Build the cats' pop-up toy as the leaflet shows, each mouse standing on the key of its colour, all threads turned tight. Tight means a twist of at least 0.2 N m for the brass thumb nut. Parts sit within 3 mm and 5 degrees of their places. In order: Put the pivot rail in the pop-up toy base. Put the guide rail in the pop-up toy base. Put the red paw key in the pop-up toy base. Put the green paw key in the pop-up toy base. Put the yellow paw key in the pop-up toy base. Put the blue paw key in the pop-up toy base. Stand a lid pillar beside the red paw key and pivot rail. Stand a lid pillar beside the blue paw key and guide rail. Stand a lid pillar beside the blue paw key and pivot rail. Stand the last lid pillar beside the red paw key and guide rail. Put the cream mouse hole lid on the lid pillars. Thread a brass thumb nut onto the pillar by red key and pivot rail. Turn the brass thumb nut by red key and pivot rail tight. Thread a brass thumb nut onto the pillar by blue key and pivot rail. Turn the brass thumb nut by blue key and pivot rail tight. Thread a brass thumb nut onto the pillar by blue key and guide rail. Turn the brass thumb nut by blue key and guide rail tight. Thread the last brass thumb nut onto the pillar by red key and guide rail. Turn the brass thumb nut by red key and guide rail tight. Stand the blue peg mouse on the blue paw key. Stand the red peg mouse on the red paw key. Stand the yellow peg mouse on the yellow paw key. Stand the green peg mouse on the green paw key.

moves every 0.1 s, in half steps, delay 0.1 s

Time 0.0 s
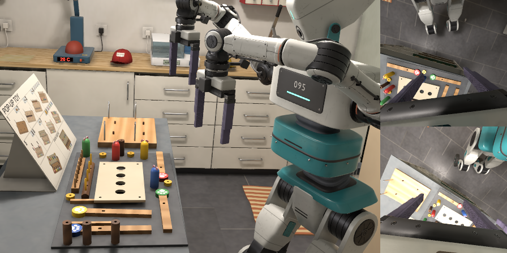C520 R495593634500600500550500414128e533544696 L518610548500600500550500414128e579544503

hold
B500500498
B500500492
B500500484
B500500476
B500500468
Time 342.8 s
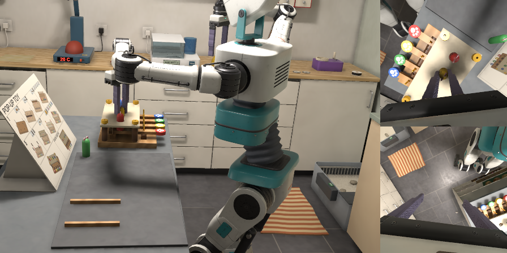C520 R534593765500600500454500411128e607544767 L437642674500600500431499427026e452578600

L500508500
hold
hold
L500504500501500498515
hold
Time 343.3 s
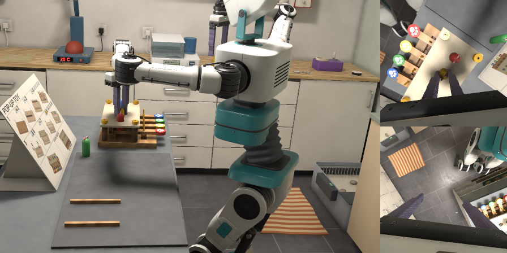C520 R534593765500600500454500411128e607544767 L437643674499600500431499427026e452579600

L500504500500500500500
hold
hold
hold
L500492500
L500478500
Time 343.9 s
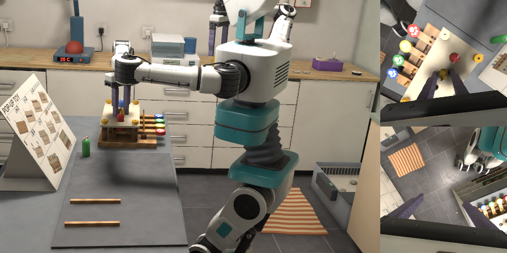C520 R534593765500600500454500411128e607545767 L437644674500600500431500427041e452579600

L500460497
L498440493500498500500
L492438478500494500500
L482456458500486500500
L472478435498478499500
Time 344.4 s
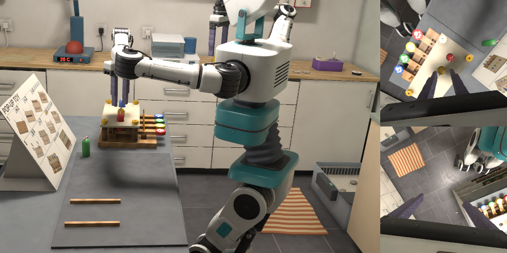C520 R534593766500600500454500411128e607544767 L435631670499600500434500425041e452574598

L462492412498472499500
L457506399500470500500
L455516392500468500500
L455526392500466500500e518510418
L455534395500466500500e521510423
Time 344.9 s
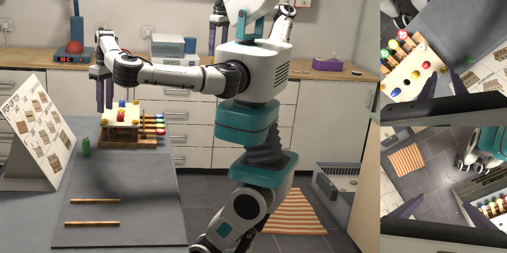C520 R534593765500600500454500411128e607545767 L424631644500600500458500409041e454575579

L457536401498470499500
L462534412498472499500
L471528432500478500500
L481518455500486500500
L490510477499494502500
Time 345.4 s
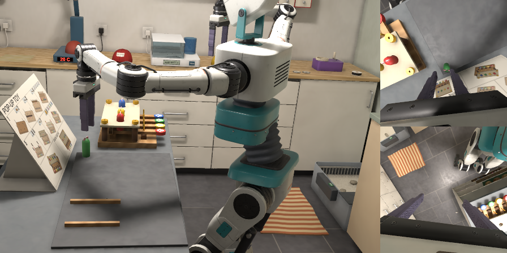C520 R534593765500600500454500411128e607544767 L414640621500600501482501402041e459578562

L496504492499498502500
hold
hold
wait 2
L500514500
L500530500
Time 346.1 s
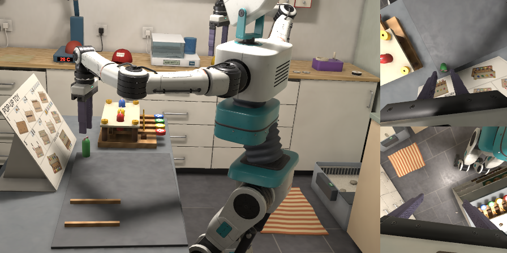C520 R534593766500600500454500411128e607544767 L413641619500600500484500401041e460579560

L500552500
L500564500
L500554500
L500532500
L500514500
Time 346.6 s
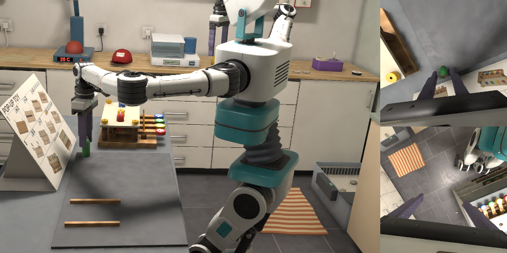C520 R534593765500600500454500411128e607544767 L413655619500600500484500401041e460584561

hold
hold
hold
L502500501500500500460
L502500501500500500460
L500500500500500500460
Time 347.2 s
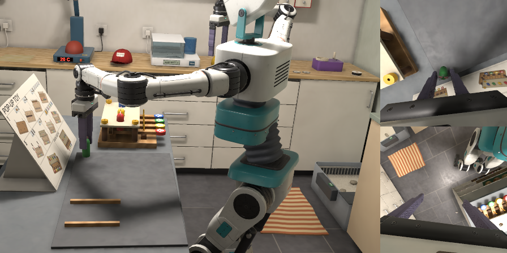C520 R534593765500600500454500411128e607544767 L413656619500600500484500401041e460584560

hold
hold
L500500500500500500473
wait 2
L500494500500498500500
L500480503500496500500
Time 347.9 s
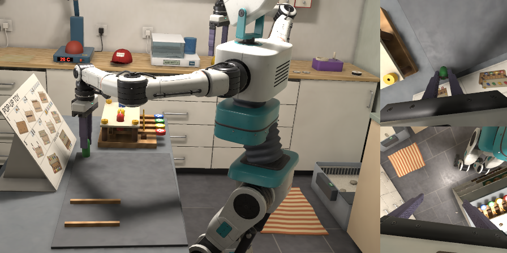C520 R534593765500600500454500411128e607544767 L413656619500600500484500401026e460584560

L503462512500486500500
L507446523500468500500
L510436536500448500500
L515432547498428499500e486470535
L519428557498414499500e484466543
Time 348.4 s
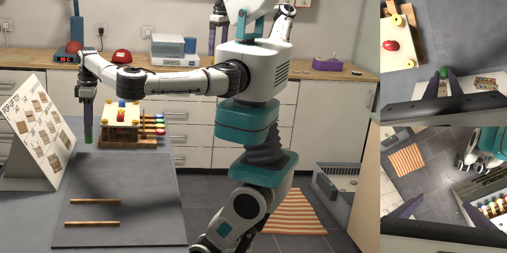C520 R534593765500600500454500411128e607544767 L415642625500600500516500401026e459581563

L520424563500406500500e486466545
L520430563500404500500
L520444563501404498500
L520462563502404501500
L520476563502404501500
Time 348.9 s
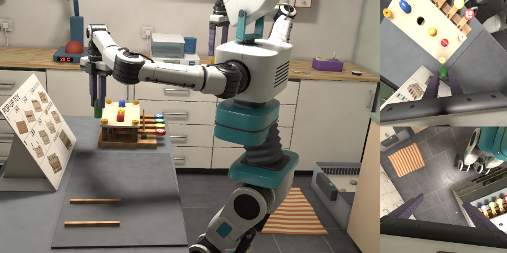C520 R534593766500600500454500411128e607544767 L421624643500600500587500451026e455572576

L520484563500404500500
L520488563500404500500
L521488564502404501500e498482549
L521488564502404501500e500480553
L520490563500404500500e502484552
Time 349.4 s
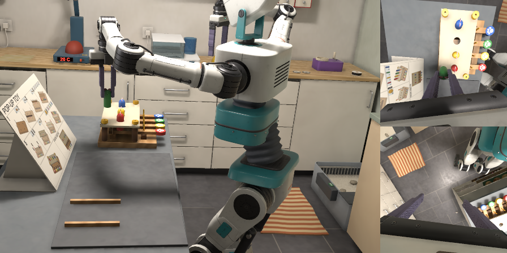C520 R534593766500600500454500411128e607544767 L426620660500600500592500539026e453568590

L520494563500404500500
L520496563502404501500
L520498563502404501500
L518506562500408500500
L517518556500414500500
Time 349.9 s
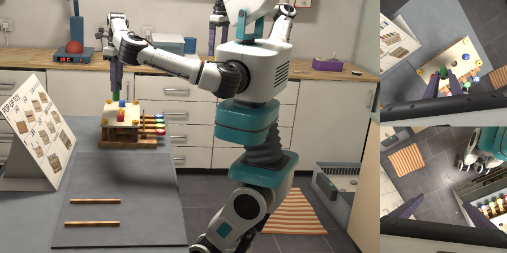C520 R534593765500600500454500411128e607544767 L432619678500600500525500597026e455564606

L515536547500428500500
L510550536502444501500
L507552523502462501500
L505540514500480500500
L502524507500490500500
